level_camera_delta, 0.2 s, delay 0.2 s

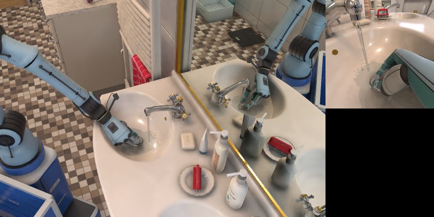R -116 1063 874, 50 83 27, 47 0 -88, 5, tips 21 39 147, 21 71 148, 7 53 74, -12 52 66, -26 50 60. Camera 1822, 0 71 71, 100 0 0

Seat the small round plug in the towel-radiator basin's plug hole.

R499517501500500499495t501528489i503474489m500500501r500500500l501499501
